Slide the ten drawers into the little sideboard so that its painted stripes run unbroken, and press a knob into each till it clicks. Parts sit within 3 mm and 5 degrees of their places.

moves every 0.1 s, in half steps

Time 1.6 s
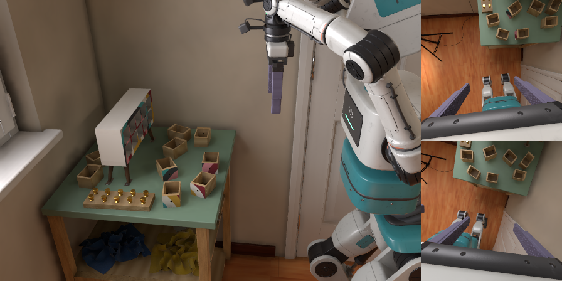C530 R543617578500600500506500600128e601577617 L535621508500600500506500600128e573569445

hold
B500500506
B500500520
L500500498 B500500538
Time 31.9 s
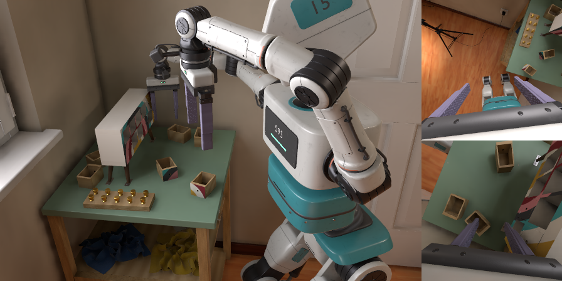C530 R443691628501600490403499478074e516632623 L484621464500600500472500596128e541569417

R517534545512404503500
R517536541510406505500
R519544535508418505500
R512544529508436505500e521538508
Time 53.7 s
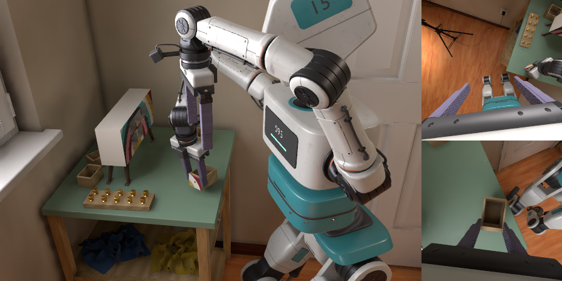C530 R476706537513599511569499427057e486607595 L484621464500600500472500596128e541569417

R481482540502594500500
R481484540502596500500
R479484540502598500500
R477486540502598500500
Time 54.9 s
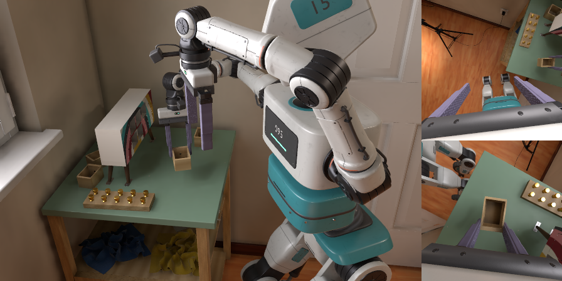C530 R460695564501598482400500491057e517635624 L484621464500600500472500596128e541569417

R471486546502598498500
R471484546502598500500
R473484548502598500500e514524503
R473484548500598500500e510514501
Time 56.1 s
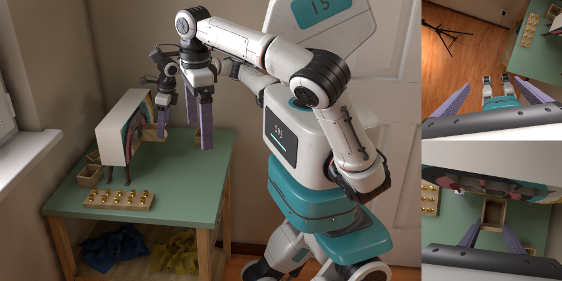C530 R442687590483599503516500599057e518636624 L484621464500600500472500596128e541569417

R492500501
R498498500500500500500
R500500500
hold
hold
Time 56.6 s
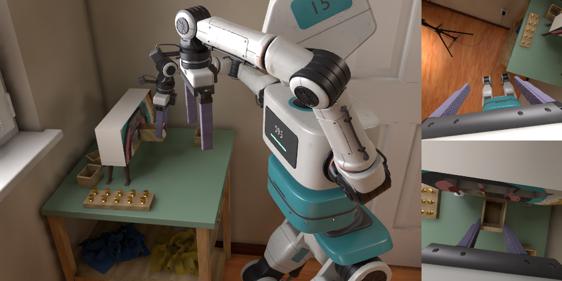C530 R441687591483598503516500599057e517635624 L484621464500600500472500596128e541569417

R496500500
R492500499
R486500501
R476500504
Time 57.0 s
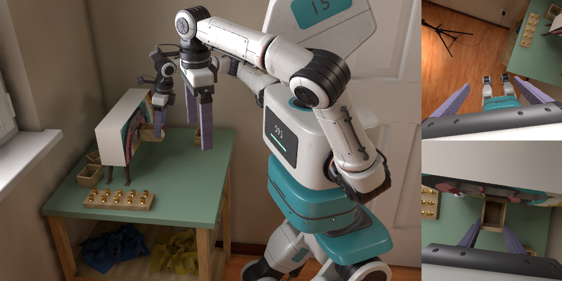C530 R439687591483599503516500599057e516633623 L484621464500600500472500596128e541569417

R466500505
R458500505
R454500507
R453500510
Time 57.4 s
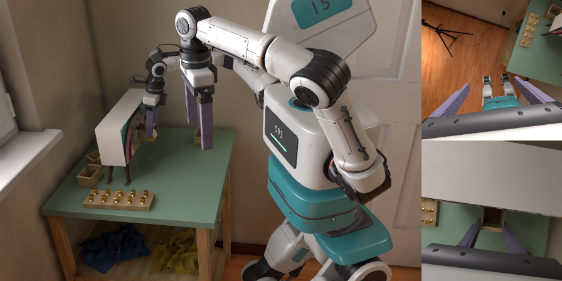C530 R431687592483599503516500599057e511623620 L484621464500600500472500596128e541569417

R460500507
R472502504500500500513
R486500501
hold
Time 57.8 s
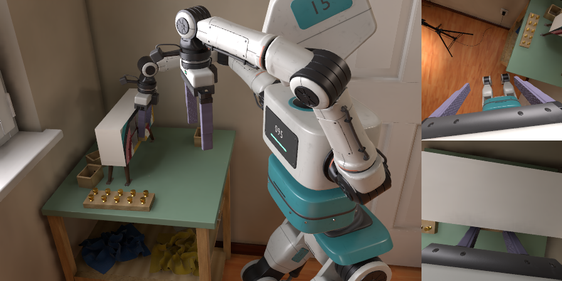C530 R424687593484599503516500599057e506618616 L484621464500600500472500596128e541569417

hold
hold
R500500500
R502500500
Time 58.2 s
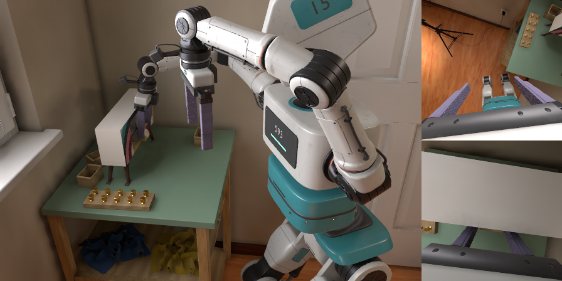C530 R424687593483599503516500599070e506618616 L484621464500600500472500596128e541569417

R516500497
R530500496
R536500495
R535500489
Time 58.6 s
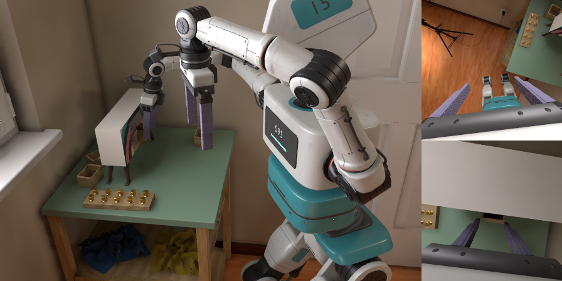C530 R431687592483599503516500599070e510622619 L484621464500600500472500596128e541569417

R520498468
R499496454
R480496467500498500500
R467498492
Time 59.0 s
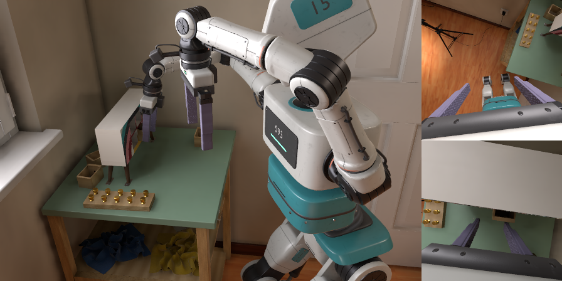C530 R430686585483599503516500599070e508618618 L484621464500600500472500596128e541569417

R460500507
R462500507
R474500504
R486500503
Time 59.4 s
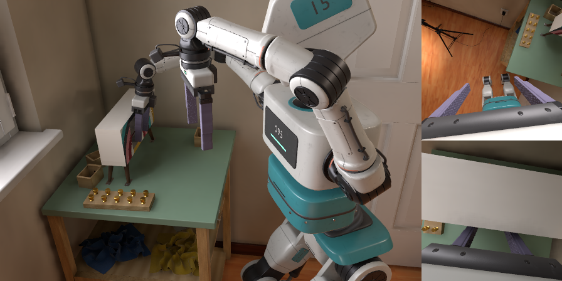C530 R423687586483599503516500599070e503614613 L484621464500600500472500596128e541569417

R494500500
hold
hold
hold
R507500510498506500460
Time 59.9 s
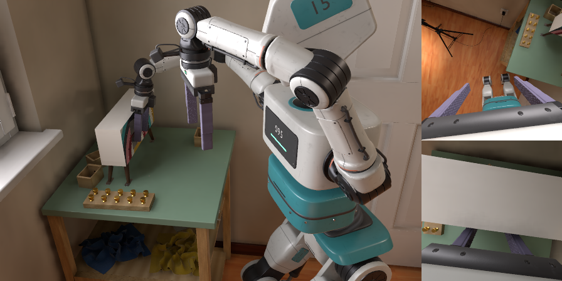C530 R422687586483599503516500599070e503614613 L484621464500600500472500596128e541569417

R518502523496516500500
R531506546490534499500
R539506571484554499500
R541508597480570501500
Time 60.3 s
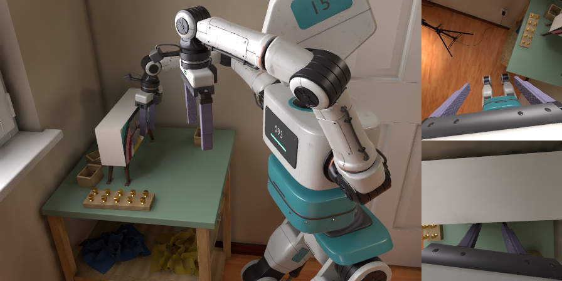C530 R428687596483599499540507591045e511622620 L484621464500600500472500596128e541569417

R538510613478580506500
R537514620477586508500e557644516
R537514622479588512500e546626499
R538512628483590513500e545600491
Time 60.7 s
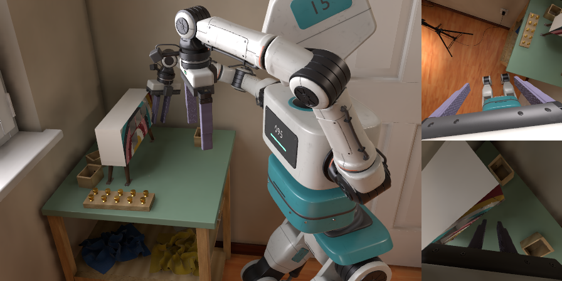C530 R436689621474596494584525548030e523652624 L484621464500600500472500596128e541569417

R534510628485588517500e539578487
R513514617491576517500e523544490
R485516599495560512500
R443516570499538508500
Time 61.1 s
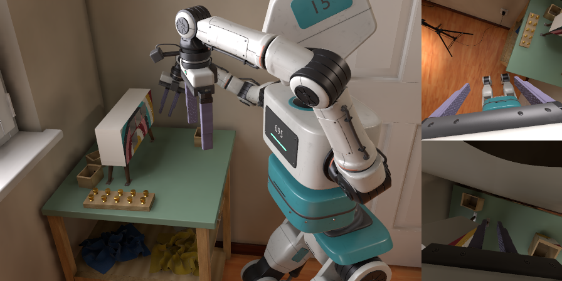C530 R438693645462592503592538493030e528663622 L485621464500600500472500596128e541569417

R413518545500520506500e457426513
R422516528e463408515
R445512518e473412508
R455512511502500502500
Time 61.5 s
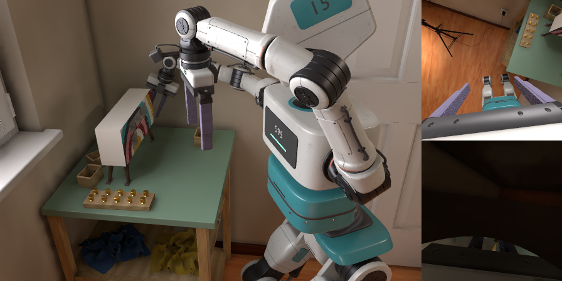C530 R423697652461592506591540485030e520645624 L484621464500600500472500596128e541569417

R457512511e459390489
R465510513502502502500
R472512506
R484506503
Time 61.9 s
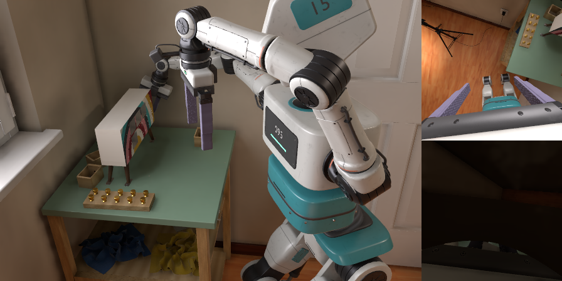C530 R416700653461592507590540484030e511628621 L484621464500600500472500596128e541569417

hold
hold
hold
R514496497
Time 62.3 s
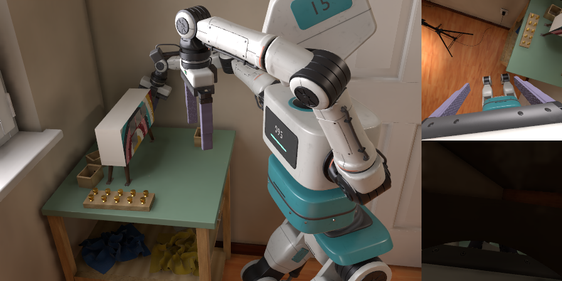C530 R415700654460591507590540485030e511627620 L484621464500600500472500596128e541569417

R529494490
R533488482500498500500e551608518
R533484480e532614504
R539480485500502500500e526590496
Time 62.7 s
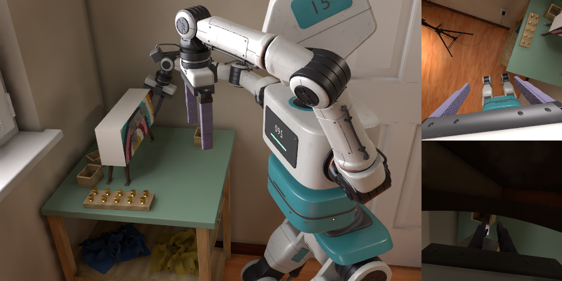C530 R422697650460591506590541486030e520647624 L484621464500600500472500596128e541569417

R541478485e522564494
R552466474e528548496
R575448456e538554493
R584436442e536546493
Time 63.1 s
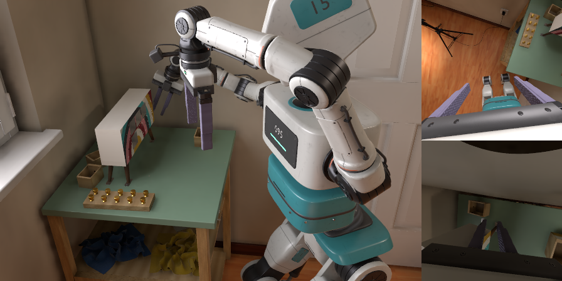C530 R433689644459591507590542485030e527661622 L484621464500600500472500596128e541569417

R569438431
R543452433
R520470444e502490504
R507486463e502484506
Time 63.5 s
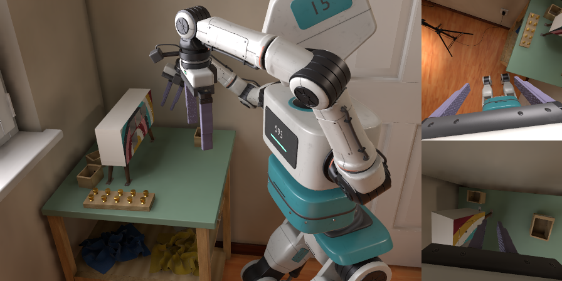C530 R444679631459591507589542484030e530664622 L484621464500600500472500596128e541569417

hold
hold
hold
R500496500 L500496500
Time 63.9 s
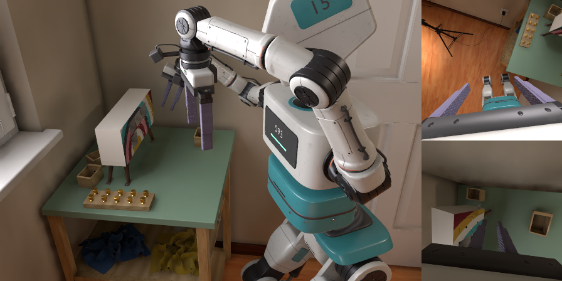C530 R444678629460591507590541485030e530663622 L484621464500600500472500596128e541569417

R500486500e500484502 L500486500e500486500
R500470500e502468500 L500472500e500470500
R502458500e500458500 L500458500e500460500
R502450498e496454500 L500448500e500458502
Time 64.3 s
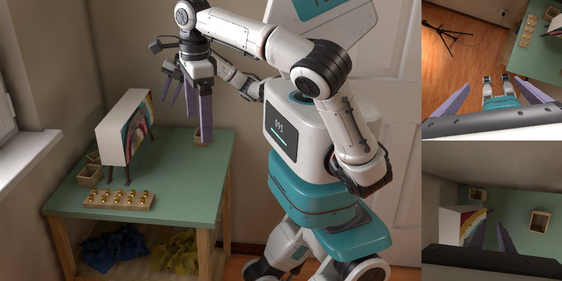C530 R444672629460591507590541485030e530657622 L484615464500600500472500596128e541563417

R500450498e496454500 L500450500e500458502
R498458500e498456500 L500458500e500458500
R500460500e500458500 L500460500e500458500
R500458500e500458500 L500458500e500458500
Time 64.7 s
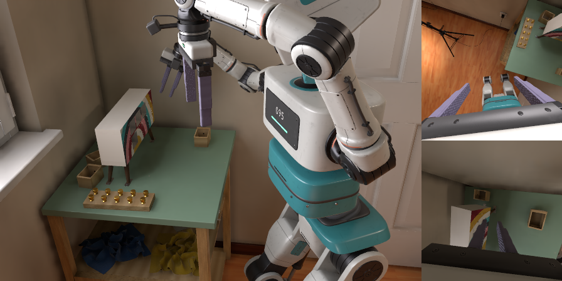C530 R444662629460591506590541485030e530647622 L484604464500600500472500596128e541554418

R500458500e500458500 L500458500e500458500
R500460500e500458500 L500460500e500458500
R500460500e500458500 L500460500e500458500
R500466500e502462500 L500466500e500460498
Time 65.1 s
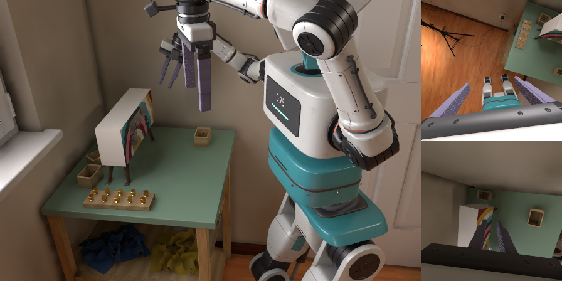C530 R444652629460591506590541485030e530638622 L484595464500600500472500596128e541545418

R500480500e504474498 L500478500e500468496
hold
hold
hold
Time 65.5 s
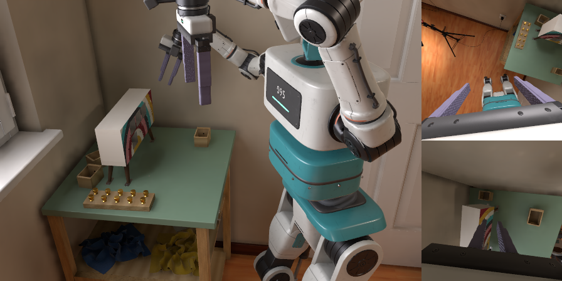C530 R444650629460591506590541485030e530635622 L484593464500600500472500596128e541541417

hold
hold
B499500501
B499500506
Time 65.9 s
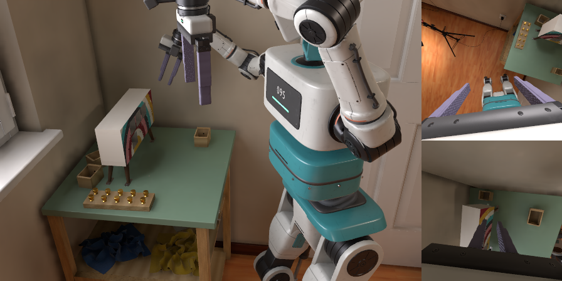C530 R444650628460591506590541485030e530635622 L485593464500600500472500596128e542541417

B500500513
B501500521
R498500498 B500500529
B500500537
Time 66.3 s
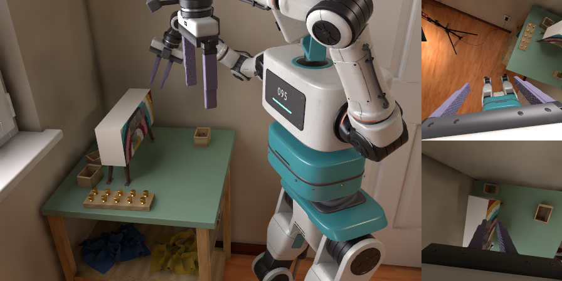C530 R434650619459591503591541492030e523635619 L487593457500600500465500594128e546541416

B500500544
R500498498 L500500498 B500500550
B500500556
B500500562
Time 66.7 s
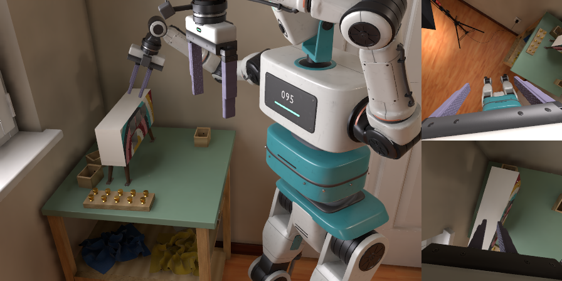C530 R416650595460591497591541506030e504635611 L494593444500600500451500587128e559541412

R500500498 B500500567
L502500500 B500500571
B500500575
B500500578
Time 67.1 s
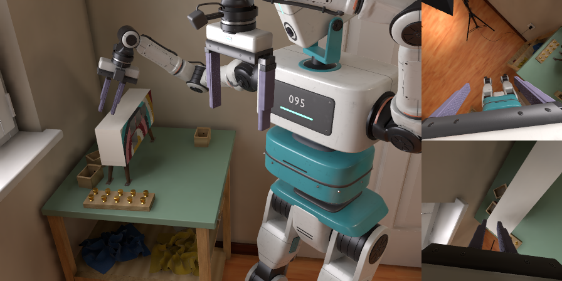C530 R398650558461591488588541526030e481634593 L508593428500600500433500574128e577541411

B500500580
B500500581
B500500582
B500500582
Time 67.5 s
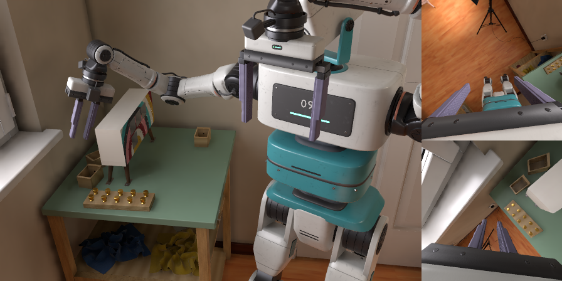C530 R389650513465591479578540547030e460634568 L527593415500600500416500555128e598541415

B500500581
B500500579
B500500577
B500500574
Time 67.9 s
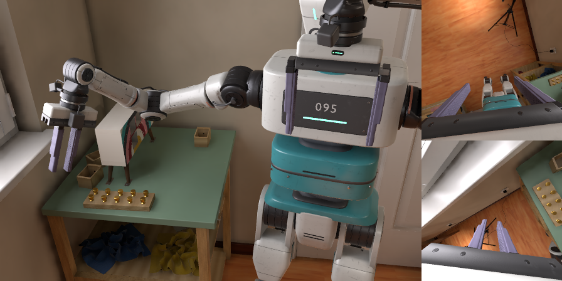C530 R390650468472591471565540565030e446634539 L548593406500600500406500533128e617541424

B500500570
B500500565
B500500560
B500500554
